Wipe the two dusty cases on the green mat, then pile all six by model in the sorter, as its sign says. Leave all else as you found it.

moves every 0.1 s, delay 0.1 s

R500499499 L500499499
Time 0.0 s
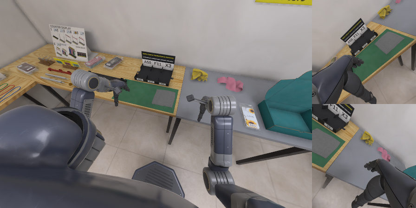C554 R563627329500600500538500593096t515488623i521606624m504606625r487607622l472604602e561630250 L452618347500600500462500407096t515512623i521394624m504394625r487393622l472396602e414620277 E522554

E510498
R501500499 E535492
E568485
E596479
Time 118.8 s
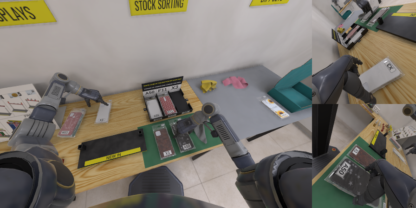C553 R539656309500600500404500473059t515496624i515596627m506544565r490541558l478540553e593623252 L402647357500600500400500491072t515512623i515395624m506456574r490460566l478461559e393592285 E500553

R500484499t500509501m500501499r500501499l500501499
R500492499
R501497499
Rr500501499
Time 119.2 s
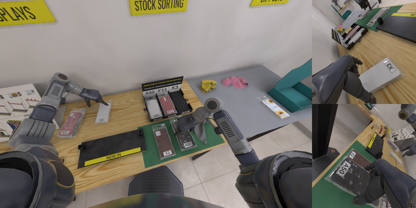C553 R539649309500600500404500473059t515497624i515597626m506545563r490542557l478541551e596621256 L402647357500600500400500491072t515512623i515395624m506456574r490460566l478461559e393592285 E500553

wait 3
L501499499
R501500499 L502499499
hold
hold
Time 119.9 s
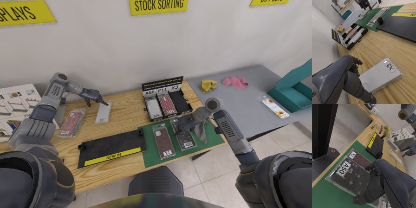C553 R539648309500600500404500473059t515497624i515597626m506545563r490543556l478542551e596621256 L402647357500600500400500491072t515512623i515395624m506456574r490460566l478461559e393592285 E500553

hold
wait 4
R499492501
R495485505
R486484516
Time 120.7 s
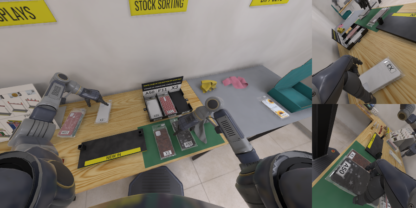C553 R539646310500600500404500473059t515497624i515597626m506545563r490543556l478542551e596621256 L402647357500600500400500491072t515512623i515395624m506456574r490460566l478461559e393592285 E500553

R475488528
R467492536t499508501i501494501
R464496540
R463499541
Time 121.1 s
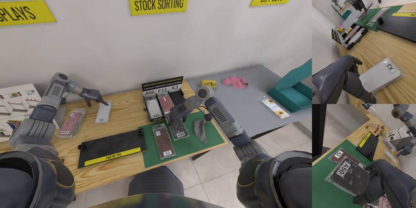C553 R527642323501600500404501473059t515497624i515597626m506545563r490543556l478542551e595616273 L402647357500600500400500491072t515512623i515395624m506456574r490460566l478461559e393592285 E500553

R463500541e478480546
R463500541t500510502i500496501e474478544
R464500542501499501500e469477541
R465501542
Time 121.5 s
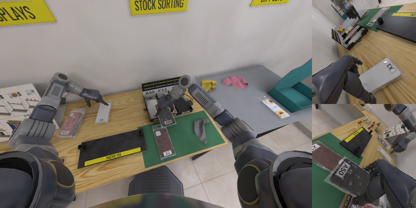C553 R511642341501600499404500472060t514496624i516596627m506545563r490543556l478542551e585607293 L402647357500600500400500491072t515512623i515395624m506456574r490460566l478461559e393592284 E500553

R467504541
R474509534
R483515527
R493520517
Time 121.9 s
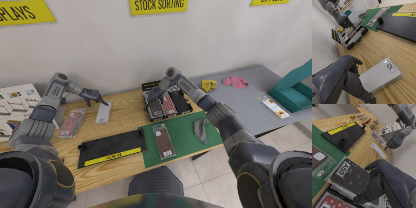C553 R498645357500600499404500472059t514497625i516597626m506545563r490543556l478542551e569598306 L402647357500600500400500491072t515512623i515395624m506456574r490460566l478461559e394592284 E500553

R499522509t501508501i499493501
R501523504
R501522502
R501517500t501510501i500496501
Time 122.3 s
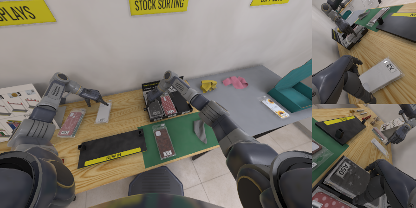C553 R496654362500600500404500472060t515496624i515595627m506545563r490543556l478542551e561598308 L402647357500600500400500491072t515512623i515395624m506456574r490460566l478461559e393592284 E500553

R501512499t500508501i500498501
R501506498t500503500i500499500 L501499499
Rt500498500i500499500
Rt500497500i501500500
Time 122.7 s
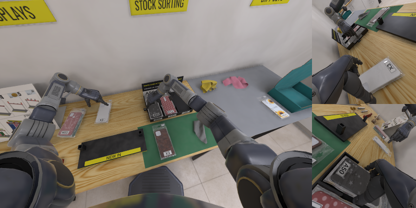C553 R496659362500600500404500472060t515496624i515597626m506545563r490543556l478542551e559599308 L402647357500600500400500491072t515512623i515395624m506456574r490460566l478461559e394592284 E500553

Ri500501500
R501499499
Rt500499500i500499500m500500501r500500501
Rt500498500i500501500m500499505r500497503l501499504
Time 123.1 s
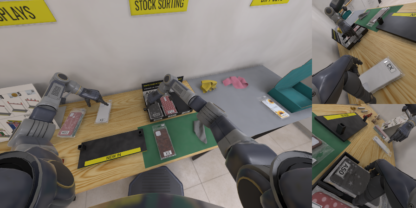C553 R496659362500600500404500472063t515493624i515598626m506545563r490543556l478542551e559599308 L402647357500600500400500491072t515512623i515395624m506456574r490460566l478461559e394592284 E500553

Rm500500506r500498506l500499503
Rm500499505l500500503
Ri500501500l500500502
Ri500502500m500499503r500500502
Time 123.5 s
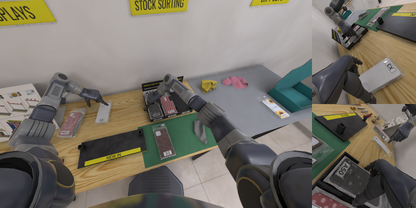C553 R496659362500600500404500472065t515492624i515600626m506544569r490540562l478541555e559599308 L402647357500600500400500491072t515512623i515395624m506456574r490460566l478461559e393592284 E500553

Rm500500504r500500502l500500502
Ri500502500r500500502
Rr500500502l500500502
Rm500500501r500500502
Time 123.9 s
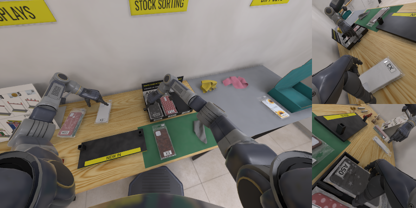C553 R496659362500600500404500472066t515491624i515602625m506544573r490540564l478541557e559599308 L402647357500600500400500491072t515512623i515395624m506456574r490460566l478461559e394592284 E500553

Ri500501500l501498502
Rr500500501
R501499498l501499501
hold
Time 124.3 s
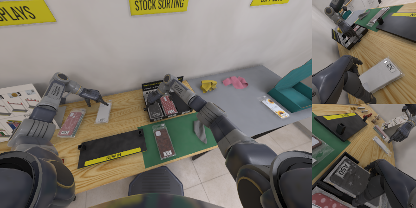C553 R496659362500600500404500472066t515491624i515602625m506543574r490540566l479539559e559599308 L402647357500600500400500491072t515512623i515395624m506456574r490460566l478461559e394592284 E500553

hold
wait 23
Le504502504
Le508507505
Le510510506
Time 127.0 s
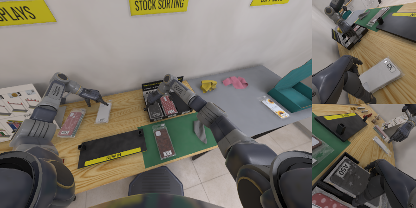C553 R496659362500600500404500472066t515491624i515602625m506543574r490540566l479539559e560599308 L402647357500600500400500491072t515512623i515395624m506456574r490460566l478461559e394593284 E500553

Le512511506
Le512510507
Le512509507
Le512508508
